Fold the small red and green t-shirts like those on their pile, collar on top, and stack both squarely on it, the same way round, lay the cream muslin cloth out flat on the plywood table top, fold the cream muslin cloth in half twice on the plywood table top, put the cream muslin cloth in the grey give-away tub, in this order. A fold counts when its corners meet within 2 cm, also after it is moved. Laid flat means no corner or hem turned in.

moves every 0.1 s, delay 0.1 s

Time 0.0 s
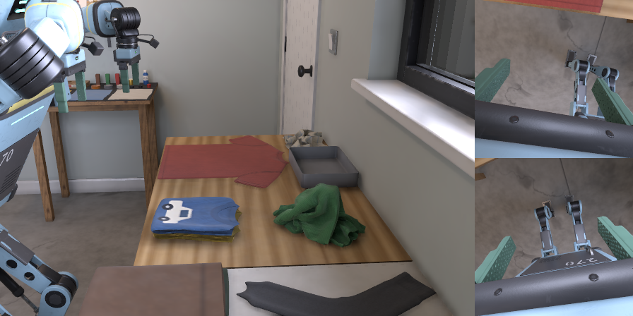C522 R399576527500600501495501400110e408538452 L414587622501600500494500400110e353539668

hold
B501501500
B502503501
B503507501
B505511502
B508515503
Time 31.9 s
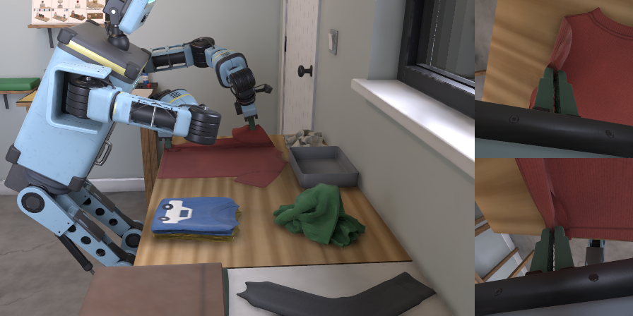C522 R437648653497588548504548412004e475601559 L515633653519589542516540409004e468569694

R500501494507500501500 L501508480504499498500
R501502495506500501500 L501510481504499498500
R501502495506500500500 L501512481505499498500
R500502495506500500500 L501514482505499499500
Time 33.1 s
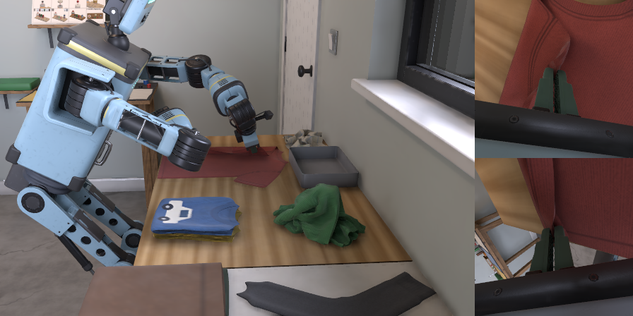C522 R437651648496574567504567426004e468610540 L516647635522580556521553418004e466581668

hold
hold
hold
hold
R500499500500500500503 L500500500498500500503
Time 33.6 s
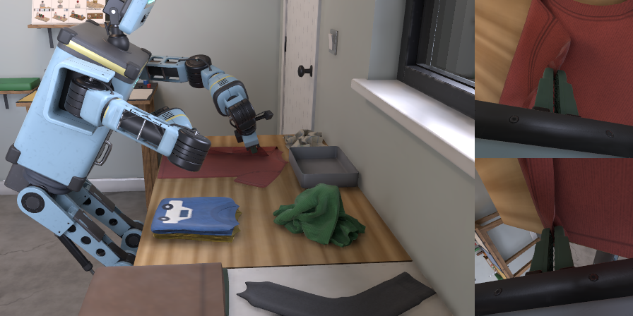C522 R437651648496574567504567426004e468610540 L516647635522580556521552418004e466581668

R500497500499500500505 L501501499497500501507
R500496499 L501501499497500501500
R501497499499500500507e503493502 L500501498497501501507
R501498498 L500501497496501501500
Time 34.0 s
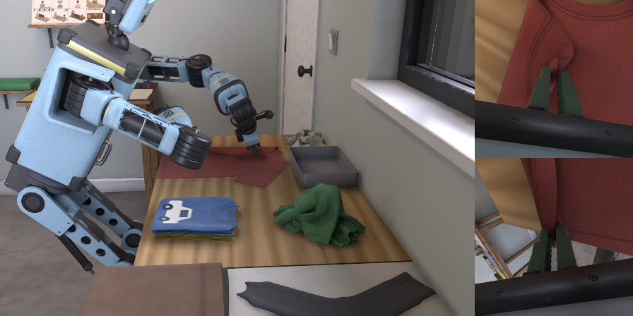C522 R437649648496575566504566425016e469608540 L516647635521582553520549415018e466580670

R500497499499500499507 L500501497495501501508
R500497498498500499500 L500501497495501501500
R500498498498500500500 L501501496495501501500
R500499497496500500500 L501501494493502502500
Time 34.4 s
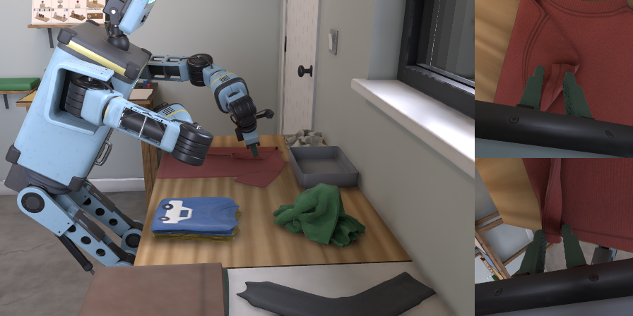C522 R437648647497576565504565424023e470607541 L516647633521586546518543412026e467580672

R501500495494500499503 L501501493491503502503
R501501493492500499500 L501501491490503502500
R500501490491500500500 L501501488488503502500
R501501489491500500500 L501501487487502502500
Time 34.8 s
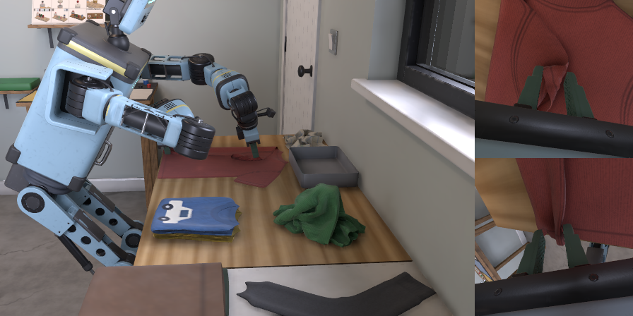C522 R437648644497583556505556417026e472602544 L517648629520593532513530405029e468580677

R501501489491499499500 L501500486488502501500
R501501488490499499500 L501500486488503501500
R500500487489500499500 L500499486489503501500
R501500487489500499500 L500497488489502501500
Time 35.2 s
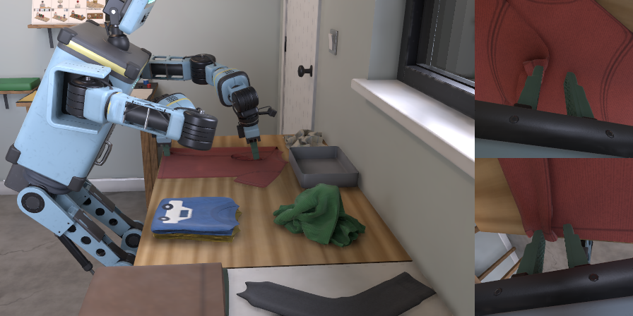C522 R438649639498590543505543410026e474597547 L517648623519597514509513401029e469581681

R501499487489500500503 L500495489490502501500
R501498486490500500500 L500493493491502502500
R502496485491500499504e503483504 L499492496492501502503
R503493485491500499500 L498490499494500502500
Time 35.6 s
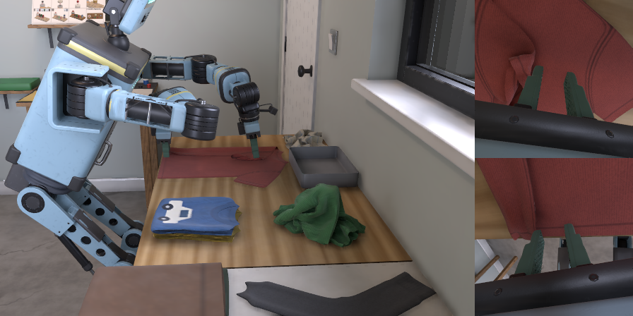C522 R438648632498596529506529405030e476591549 L517645620516599500506499400032e469582686

R505490484492500499500 L496486501496500503500
R507487484493500500500 L495483502497501503500
R508485484493500500504 L494482503498501502503
R508484485493500500500 L493482504498500502500
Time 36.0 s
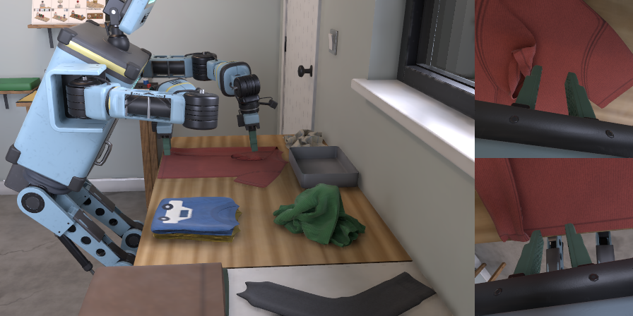C522 R441642626499598519506519402034e476583547 L515638620513599495506495400035e469579690

R507484485493500499500 L493481505498500502500
R508484486494500499500 L494481506498501503500
R507486488495500500500 L495484506498501502500
R504492493497500500500 L497491504
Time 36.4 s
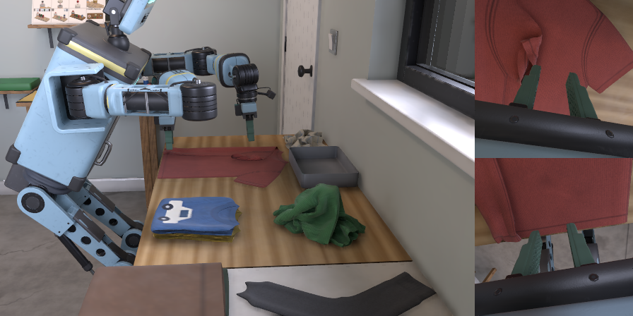C522 R444635619500600509506509401034e475577544 L512630623510599492505491401035e469576694

R501497498
hold
L500500500
L500500501500500500496
L501502507
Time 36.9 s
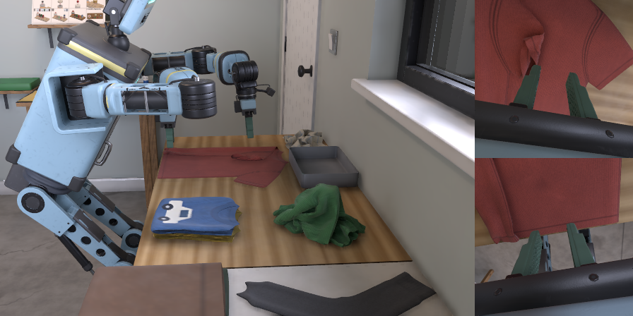C522 R444634619500600509506509401034e475576544 L512630623509599492505491401035e469575695

L503505513501500501490
L504508517502499501500
L504508517502499500493
L504508517502500500500
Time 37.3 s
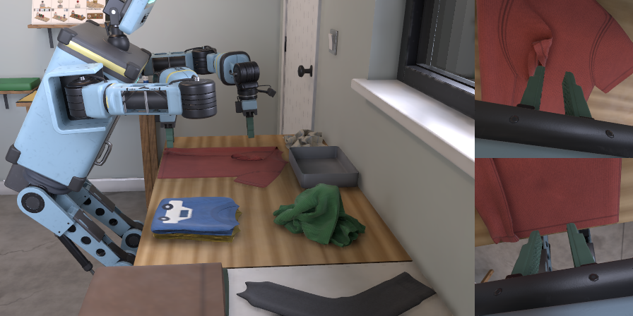C522 R444634619500600509506509401034e475576544 L513632629509599494506493400019e469576699

L504509517503500500492
L503511516503500500500
L503512515503500500497
L503513513503500500500
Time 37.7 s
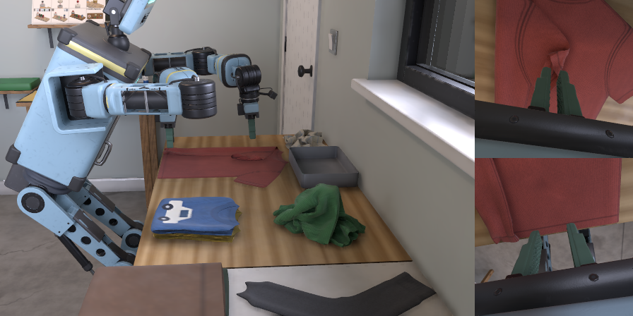C522 R444634619500600509506509401034e475576544 L515636636509600498506497400005e468578703

L502513510
L502516509501500499500
L502519508501499498495
L502520506501499498500
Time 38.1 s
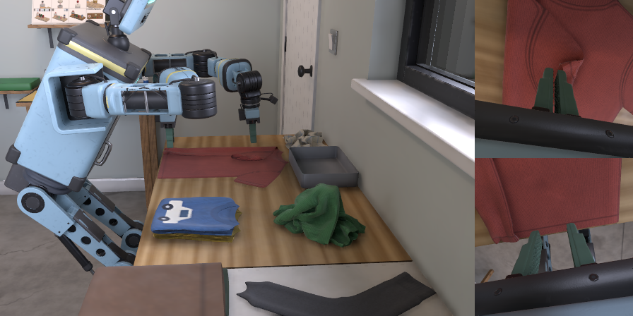C522 R444634619500600509506509401034e475576544 L515643641510600500506500400000e468581705

L501519504500500498500
L501517503500500497500
L500513500
L500507493500500499500
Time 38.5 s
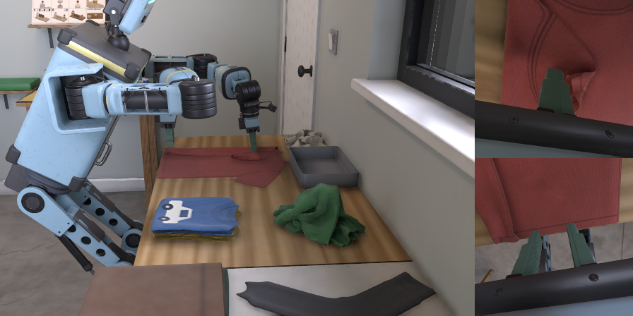C522 R444634619500600509506509401034e475576544 L516650642513599501506500400000e468585706

L499505487
L498503484
L497502483
L497500482
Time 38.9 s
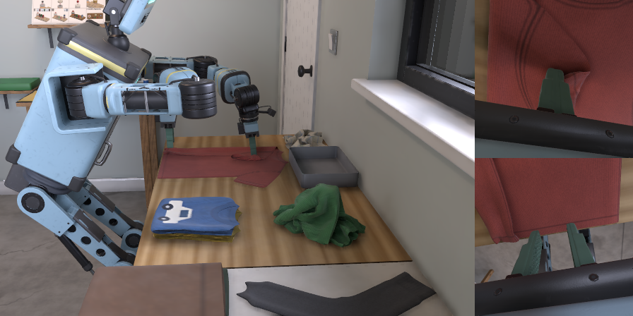C522 R444634619500600509506509401034e475576544 L515652637514599501506500400000e468586701

L497500481
L496500480
L496500481
L496499481
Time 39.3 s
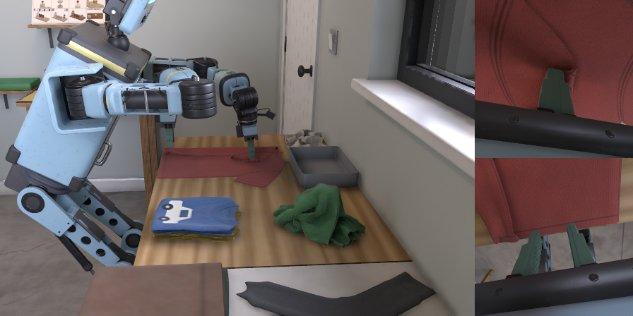C522 R444634619500600509506509401034e475576544 L514652628514599501506500400000e469586694

L496500481
L496500481
L497499482
L497498484
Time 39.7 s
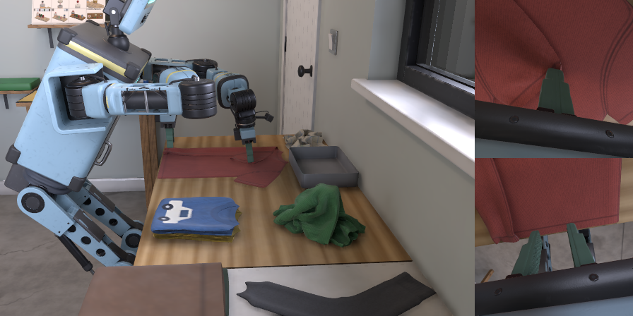C522 R444634619500600509506509401034e475576544 L512652620514599501506500400000e469586686

L496498488500500500510
L496496494499500501507
L496493498498500501509
L496489501498500502500
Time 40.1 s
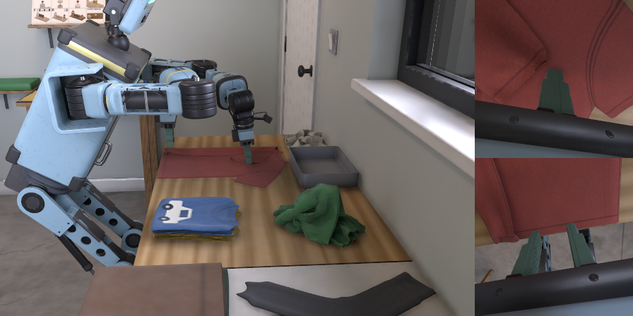C522 R444634619500600509506509401034e475576544 L510651616513599500506499400000e469586685

L496486501498501502513
L496483502498501502500
L496481503498500502509
L496479505498500502500
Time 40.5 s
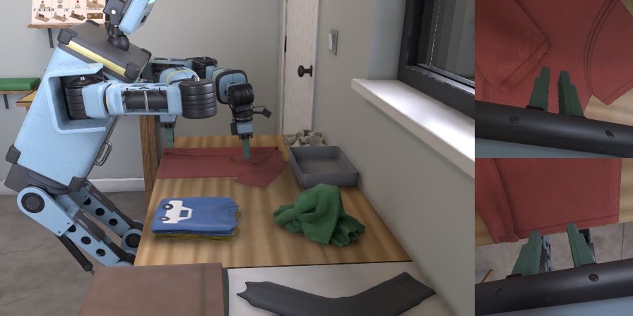C522 R444634619500600509506509401034e475576544 L509644617510599497506496400017e469583688

L496479507498500502504
L496479508498500502500
L497481508
L498488505499500501500
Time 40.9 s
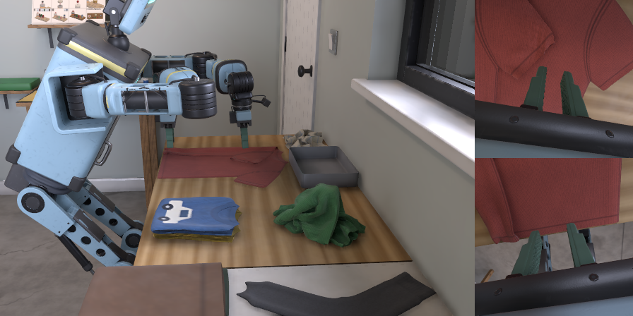C522 R444634619500600509506509401034e475576544 L507635620508600494506493400020e469579693

hold
hold
hold
R503500488499500500500 L493500510501500500500
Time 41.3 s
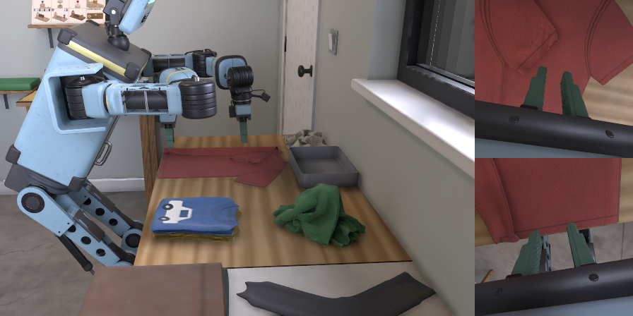C522 R444635619500600509506509401034e475576544 L507633620507600493506493400020e469578693

R506499475498500500500 L486500521501500501503
R508498469498500500500e487495466 L482500526502500502500
R509498469498500500500 L480501525502500502503
R512499468498500500500 L479501524502500502500
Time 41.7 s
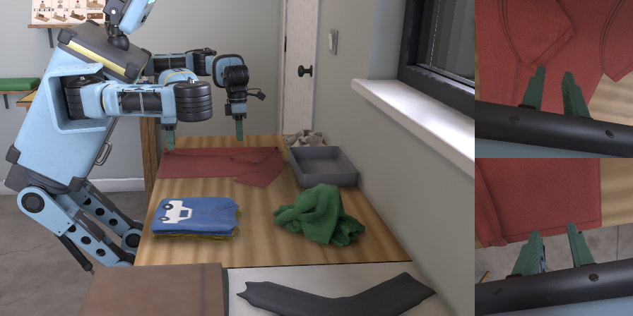C522 R447634609500600507506507400034e470574530 L501633629506600495506495400026e468577704

R513500467497500500500 L477503524502500502500
R516499468497500500500 L476501521502500502500
R518499469497500500497 L474502518502500503505
R521499472497500500500 L473502513502500503500
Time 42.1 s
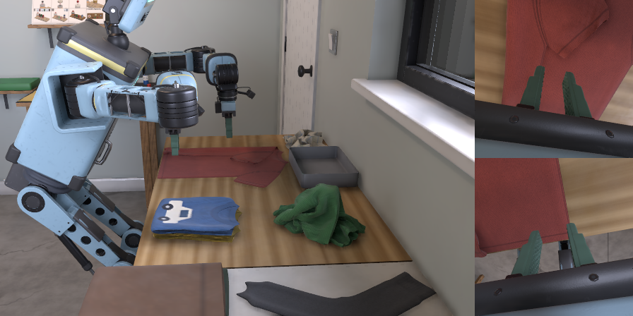C522 R453634595500600503506503400033e461575515 L491634638503600497506497400031e466578714

R523499474497500499500 L472503508502500502500
R527500476 L470503501
R531501477e484499483 L468504496501500501500
R535501479e488499487 L466504491e502500495
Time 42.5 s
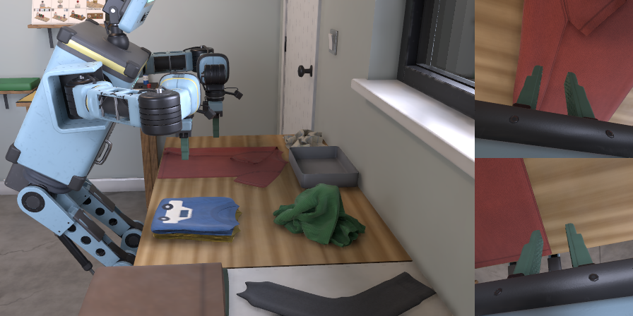C522 R464633583500600500506500400031e453576506 L478635641501600499506499400031e465579717

R539501481e492502492 L466504488
R541501484500500500500e497501497 L468505485
R540503487 L470507483
R539503493 L474507482
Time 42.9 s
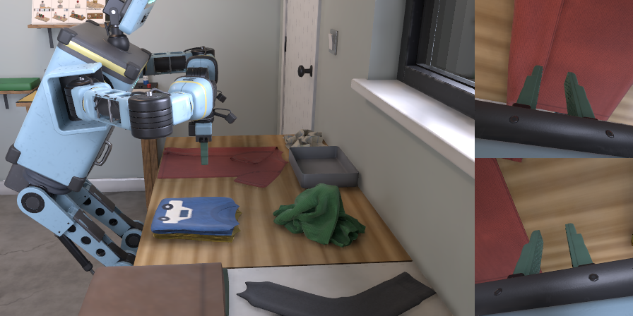C522 R480634575500600500506500400031e452576504 L463637635500600500506500400031e467579711

R538504498 L477507480500500500500
R538506502 L480507476
R537509505 L482508473
R535511507e516502519 L484508471
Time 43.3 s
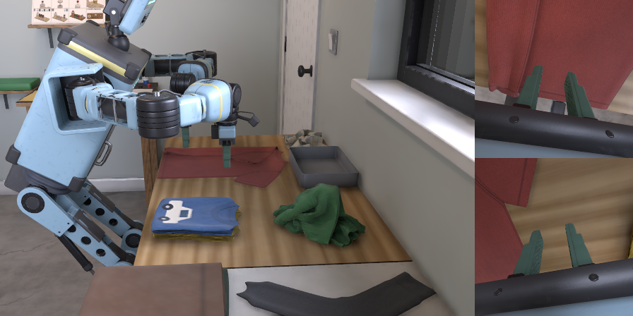C522 R497636574500600500506500400031e457578510 L453640626500600500506500400031e469581700

R532511507 L485508471
R527511507 L487508473500500500500
R522511507 L488509475
R518510506 L490507478
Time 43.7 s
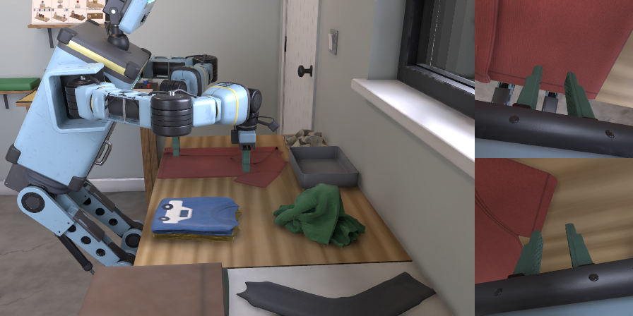C522 R510641577500600500506500400031e463580518 L447644614500600500506500400031e469584686

R515510505 L490506480
R512510505 L491506482
R511509504 L492507484
R509508504 L494507486
